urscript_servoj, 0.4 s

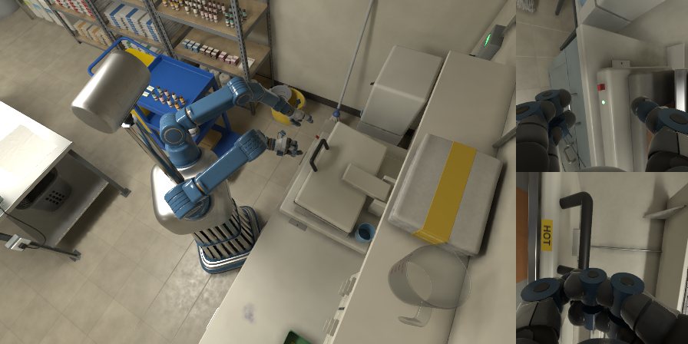R joints -20 71 12 104 -130 98 152, 558 -2 1242, 89 -44 -12, 10 -6 99, 0, tips 0 -27 116, 15 -20 88, -15 -20 88. L joints 3 72 -30 72 104 27 35, 685 261 1070, 64 -21 -74, 53 -58 62, 65, tips 0 45 116, 15 -43 117, -15 -43 117. Torso joints 475. Camera 297 -636 2383, 3 45 -89, 96 -26 -9
servoj([-0.3564, 1.2445, 0.2176, 1.8210, -2.2727, 1.7173, 2.6450]) # right
rq_move(255) # right
set_thumb([0.000, -0.027, 0.116]) # right
set_index([0.015, -0.020, 0.088]) # right
set_middle([-0.015, -0.020, 0.088]) # right
servoj([0.0495, 1.2587, -0.5186, 1.2592, 1.8114, 0.4634, 0.6088]) # left
rq_move(110) # left
set_thumb([0.000, 0.045, 0.116]) # left
set_index([0.015, -0.043, 0.117]) # left
set_middle([-0.015, -0.043, 0.117]) # left
set_torso([0.475])

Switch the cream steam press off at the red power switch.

servoj([-0.3521, 1.3602, 0.1524, 1.7353, -2.3469, 1.7443, 2.7073]) # right
rq_move(254) # right
set_thumb([0.000, -0.028, 0.116]) # right
servoj([0.1421, 1.4951, -0.4734, 0.9568, 1.8491, 0.4211, 0.6540]) # left
rq_move(109) # left
set_torso([0.473])
